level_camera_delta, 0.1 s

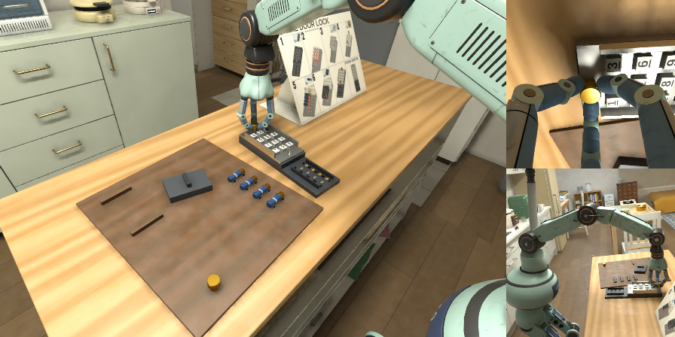R 21 413 710, 0 100 0, 12 0 -99, 17, tips 0 -16 146, 14 8 147, -15 9 146. Base. Camera 467, 3 63 78, 100 -4 0

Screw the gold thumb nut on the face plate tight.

R500499500500549500485t500506497i492496496m508495496 B500500500
